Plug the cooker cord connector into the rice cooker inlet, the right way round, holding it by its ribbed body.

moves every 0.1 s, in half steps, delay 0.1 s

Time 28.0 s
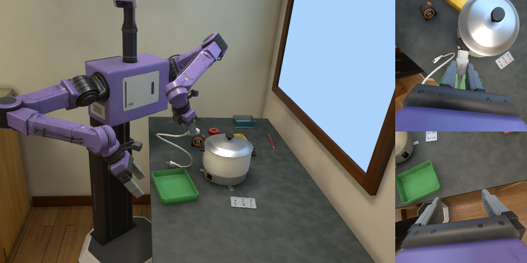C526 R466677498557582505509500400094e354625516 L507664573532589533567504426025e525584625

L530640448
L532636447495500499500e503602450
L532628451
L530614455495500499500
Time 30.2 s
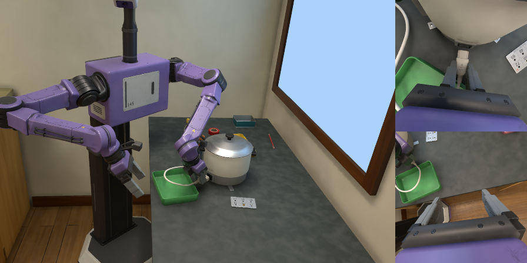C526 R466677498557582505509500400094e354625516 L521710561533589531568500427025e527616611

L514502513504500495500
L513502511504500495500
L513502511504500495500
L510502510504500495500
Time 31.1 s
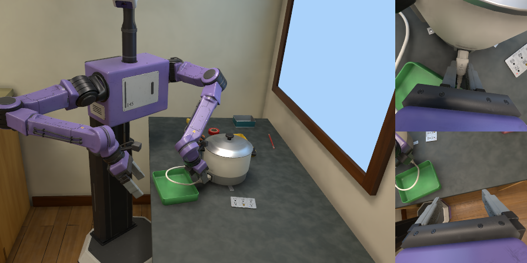C526 R466677497557582505509500400094e354625517 L523710563536587533568500427025e527616611

L499502498500498500500
L495502496
L494502494
hold
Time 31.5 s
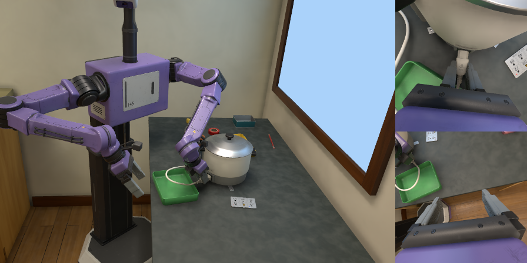C526 R467677498557582505509500400094e354625516 L523710563535587533569500427025e527616611

L496500498
hold
hold
hold
hold
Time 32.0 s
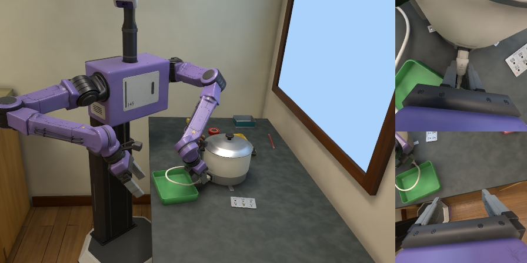C526 R466677498557582505509500400094e354625516 L522710562535587533569500427025e526616610

L501502502
L501504502
L504504502502502499500
L505504504
L506502506
L507502508501500497500
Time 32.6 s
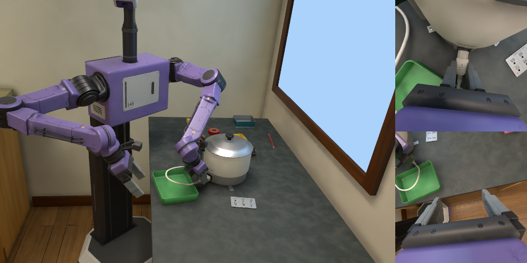C526 R466677498557582505509500400094e354625516 L522710562536587533568500427025e526616610

L509502508e506506503
L509502508502500496500
hold
hold
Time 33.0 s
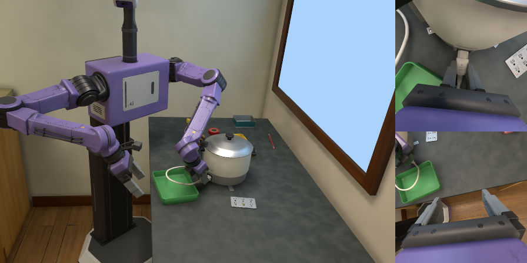C526 R466677498557582505509500400094e354625517 L523710563536587533568500427025e527616611

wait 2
L504502502500500500500
L501502502
L500502500
L500504500498500501500
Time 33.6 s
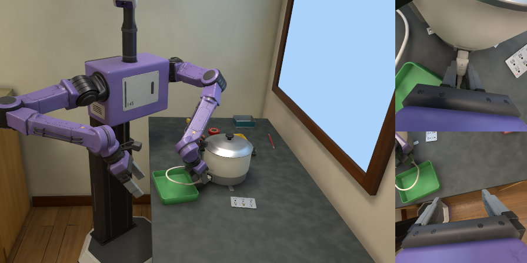C526 R466677498557582505509500400094e354625516 L523710563536587534568500427024e527617611

hold
L504502502
L506502506
L508500507502500499500
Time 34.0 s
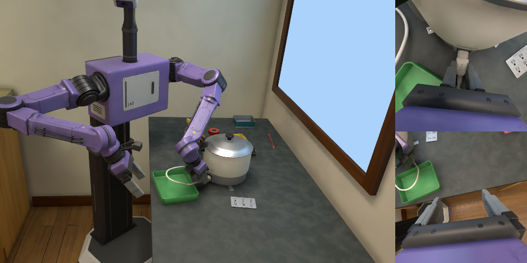C526 R466677498557582505509500400094e354625516 L523711563536587533568500427024e527617611

hold
L508502507
L508502507
hold
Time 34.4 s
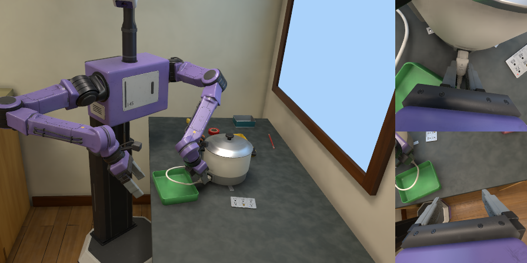C526 R466677498557582505509500400094e354625517 L523711563536587533568500427024e527617611

hold
R524506509501494497500 L506502506
R548514516503486494500 L505502504
R584524525504476491500 L504502502
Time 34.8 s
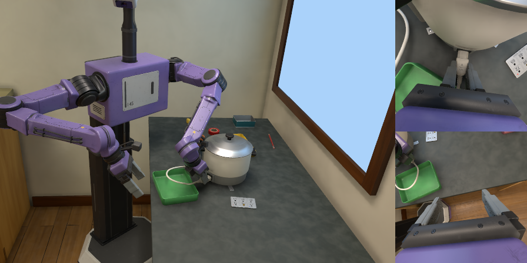C526 R466677498557582506510500400094e355624516 L523711563536587533568500426024e527616611

R609532532505470488500 L503502501
R626536538504466484500
R633538543506464483500
R634538545507462480500 L501502502
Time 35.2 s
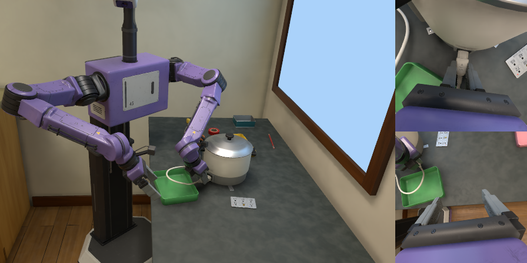C526 R481681502560579516524502403094e371609509 L523711563536587533568500427024e527617611

R633538546507460480500
R632540548507460480500
R629540550507460480500
R625542552508460482500
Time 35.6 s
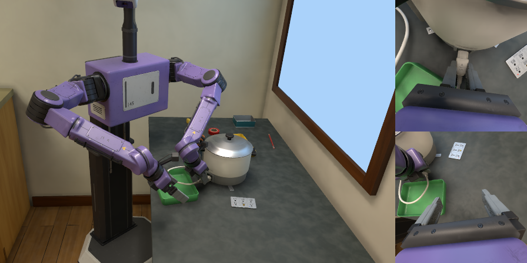C526 R502688509561572533545502411094e393614503 L523711563536587533568500427024e527617611

R619544554508462482500
R616548557509468483500
R614550561508474486500
R608552562507476489500
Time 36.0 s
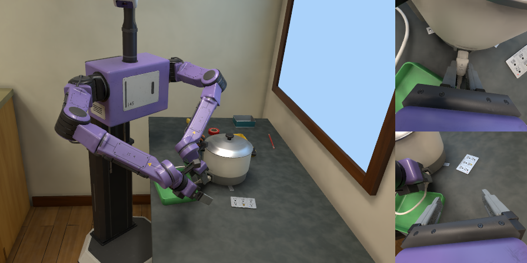C526 R522695517559565549563501423094e413626504 L523711563536587533568500427024e527617611

R600552565508478491500
R586550561507478492500
R574546556507482492500
R558536545505486493500
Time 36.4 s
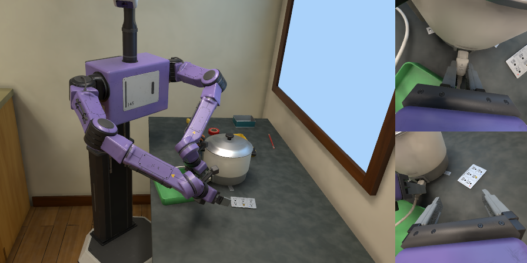C526 R538703526555559559573501432094e433638513 L523711563536587533568500427024e527617611

R545528534504490495500
R528518521
hold
hold
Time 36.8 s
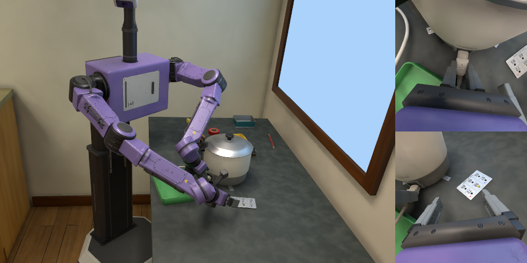C526 R546708533552556565578500437094e445645524 L523711563536587533568500427024e527617611

hold
hold
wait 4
L500500500500502500500
R500498500500498500500 L497498499502506499500
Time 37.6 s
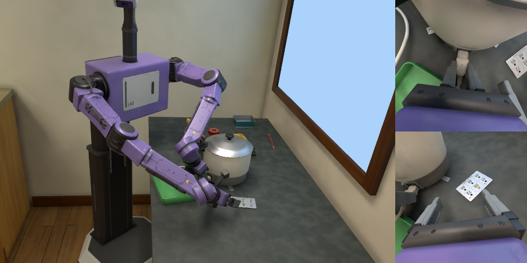C526 R547709533552556565578500437094e446646525 L523711563536587533568500427024e527617611

L496496498501506497500
hold
L497496499501502497500
hold
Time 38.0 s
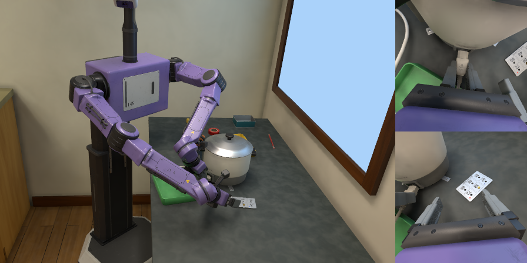C526 R547708533551556565578500438094e446646525 L522710563538587533566499425024e526616610

hold
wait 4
L501498502
L502498503
L505500504502500499500
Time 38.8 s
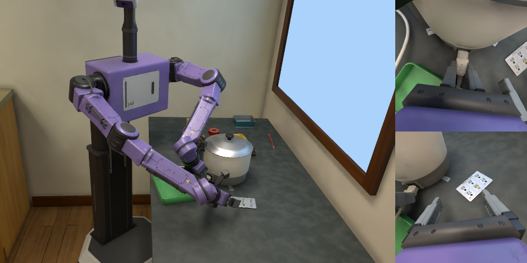C526 R547708533551556565578500438094e446646525 L522710563538586533566499425024e526616610

L506500506
L507500508503500498500
L507500508
hold
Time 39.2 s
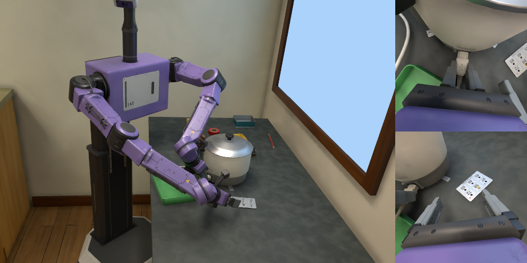C526 R547708533551556565578500438094e446646525 L523710564539586534566500425024e526616610

hold
hold
hold
L501500502
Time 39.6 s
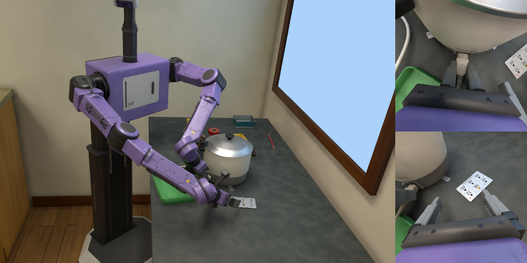C526 R547708533551556565578500438094e446646525 L524710564539585534566500425024e526616610

L505500504
L507502508499500498500
L510502510
L514502513
L516502516502500499500
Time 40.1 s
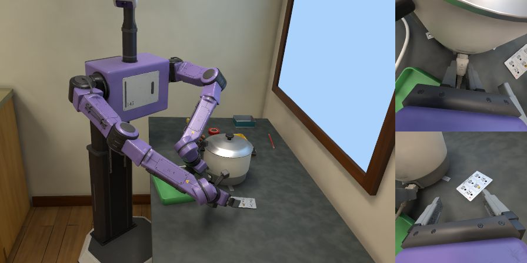C526 R546708533551556565578500438094e446646525 L524710565540585534566499425024e527615611

L519502517e512506509
L521502520
R503500505 L524502521503498498500
L525502523
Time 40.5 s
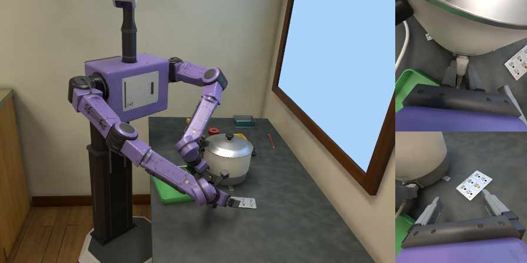C526 R546708532552556565578500438094e446646525 L525710565539586533566499425024e528615612

R504500507 L527502526
L529502527
L530502529
L531502530506500494500
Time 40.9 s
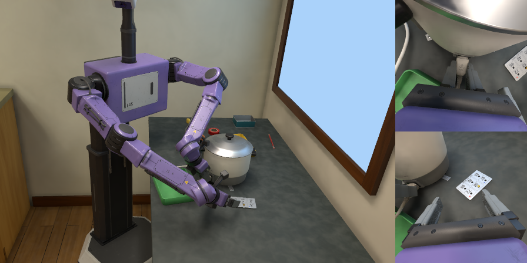C526 R546708532552555565578500438094e446646525 L525710566539586533566499425025e529615613

L534502531
L505500509498500501500 B500500500
hold
hold
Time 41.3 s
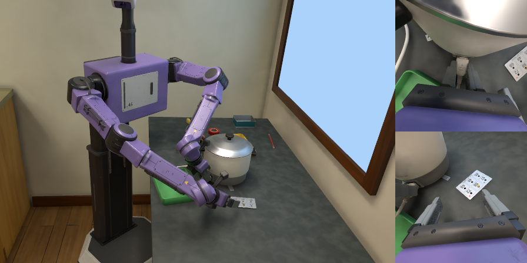C526 R546708532552555565578500438094e446646525 L525710566538586533566499425025e530615613

hold
hold
R497498499 L505500509
hold
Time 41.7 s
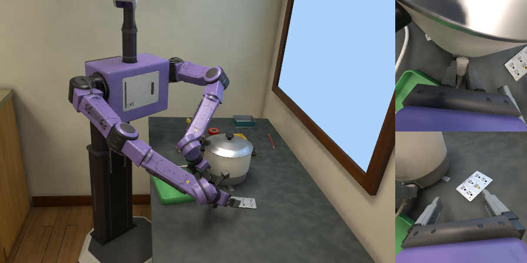C526 R547709533551556565578500438094e446646525 L525710566537587532566499425025e529615613

L508500509503500498500
L510500513504500495500
L512500514
R502500503 L517502518506500494500
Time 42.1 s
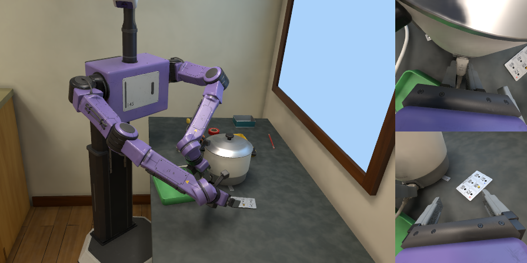C526 R546708532552556565578500438094e446646525 L525710566538587532566499425025e529615613

L518502519
L522502522
L523502524504500495500
L526502524
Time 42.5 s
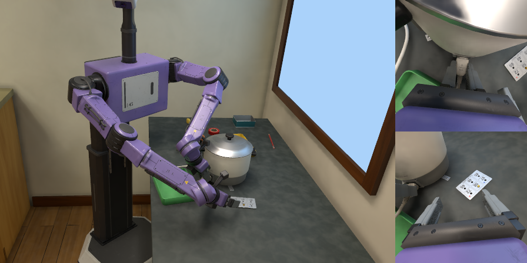C526 R546709532552555565578500438094e446646525 L525710566538586533566499425025e529614613

R505498509 L528502528506500494500
L531502530
L532502532
L533502534
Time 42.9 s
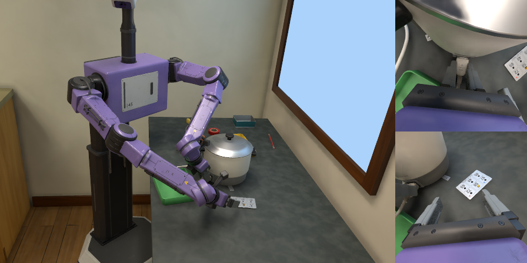C526 R546708532552555565578500438094e446646525 L525710566539586533566499425025e529614613

L536502535
L537502536508500493500
L506500510498500501500 B500500500
hold
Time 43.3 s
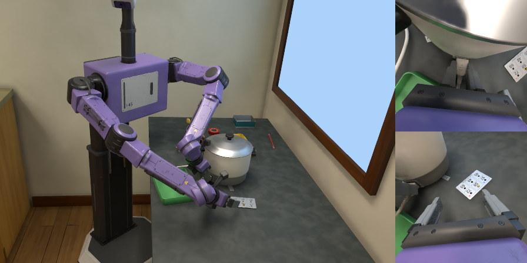C526 R546708532552555565578500438094e446646525 L526710566538586532566499424025e530614614

hold
L502500508
R497500499 L502500508
hold
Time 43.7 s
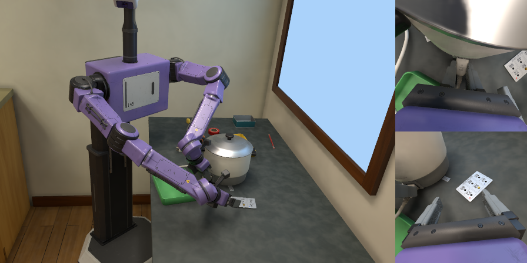C526 R547709533551556565578500438094e446646525 L526710566537587531566499425025e529614613

L501500506
L499500503
L496500500
L492500498
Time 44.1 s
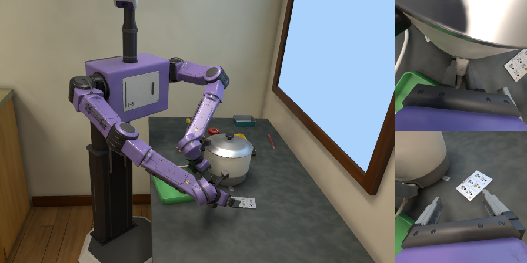C526 R546709533552556565578500438094e446646525 L526710566538587531566499425025e529614613

L491500496500500500500
R500498500
hold
hold
hold
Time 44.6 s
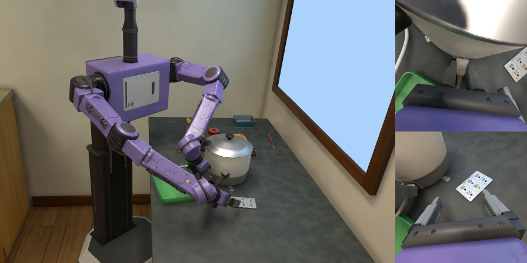C526 R547708533552556565578500438094e446646525 L526710566538587532566499425025e528614612

L497500499500500500500
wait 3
L500500500500500500500
hold
hold
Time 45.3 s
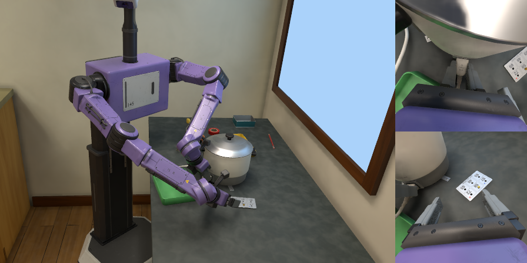C526 R546708532552556565578500438094e446646525 L526710566539586532566499425025e528614612

hold
R498488492498500501500 L499500498500500500519
R495476484497500502500 L497496499
R492456470495500503500 L489480493499500503500
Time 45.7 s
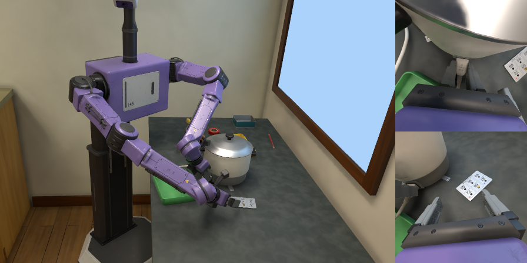C526 R546708532552556565578500438094e446646525 L526710566539586532566499425042e528614612

R490444459494500506500 L478460485
R489434453492500507500 L466434473
R487432450491500508500 L457418462498500501540e472458488
R486432448491500508500 L451408455500500500540e465460483
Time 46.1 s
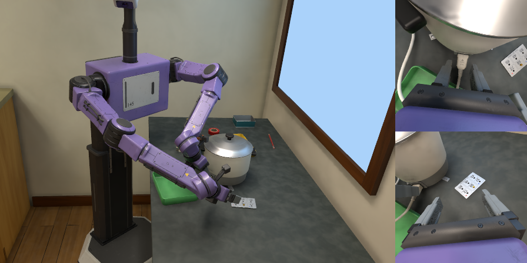C526 R545699526550560563578500438094e444640521 L522704564538587532566499425058e527611612

R485432451491500508500 L447410452500500500521
R487432450492500507500 L451422455
R488432451492500507500 L460438463
R488440456491500505500 L475460477
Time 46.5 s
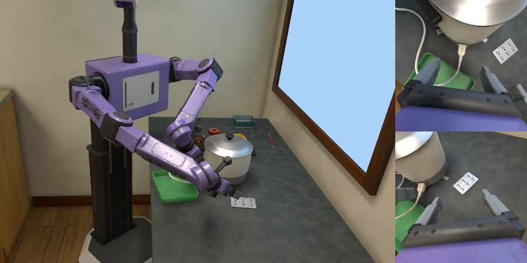C526 R543688518548565559578500437094e442632518 L514690556538587532566499425094e521604609

R492450466493500504500 L487480489
R495470480
hold
hold
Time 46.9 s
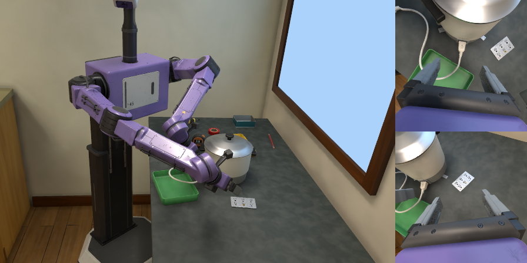C526 R541681512546568557578500437094e442627518 L512686554538587532566499425094e518602607

hold
hold
hold
hold
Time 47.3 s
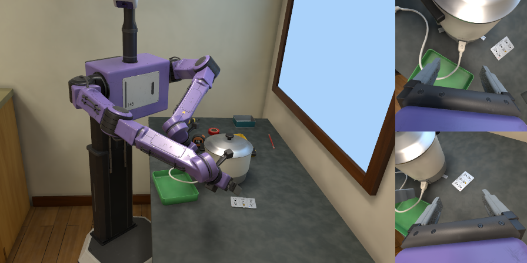C526 R541681512546568557578500437094e442627518 L512686554538587532566499425094e518602607

R500500500
hold
hold
hold
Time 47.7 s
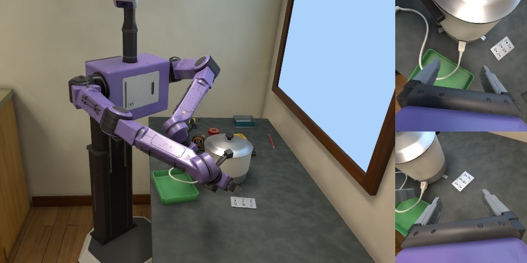C526 R541681512546568557578500437094e442627518 L512686554538587532566499425094e518602607

done
